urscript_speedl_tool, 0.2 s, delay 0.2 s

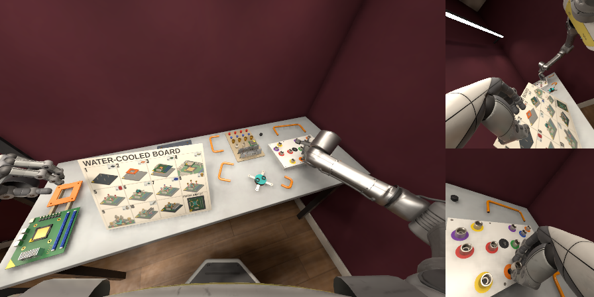R 432 596 508, 2 100 3, 49 -4 87, 11, tips 16 34 134, 25 62 135, 6 60 135, -11 47 60. L -449 349 193, 43 87 24, -71 49 -50, 29, tips 15 -28 134, 26 -73 135, 7 -74 135, -11 -44 71. Base. Camera 1458, 0 73 68, 100 0 0

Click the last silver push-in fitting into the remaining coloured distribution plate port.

speedl(in_tool([0.001, 0.000, 0.024, -0.03, 0.02, 0.00]), a=5) # right
rq_move(255) # right
set_thumb([0.000, 0.000, 0.000]) # right
set_index([0.000, 0.000, 0.000]) # right
set_middle([0.000, 0.000, 0.000]) # right
set_ring([0.000, 0.000, 0.000]) # right
speedl(in_tool([0.000, 0.000, 0.000, 0.00, 0.00, 0.00]), a=5) # left
rq_move(183) # left
set_thumb([0.000, 0.000, 0.000]) # left
set_index([0.000, 0.000, 0.000]) # left
set_middle([0.000, 0.000, 0.000]) # left
set_ring([0.000, 0.000, 0.000]) # left
set_base([0.000, 0.000, 0.00])
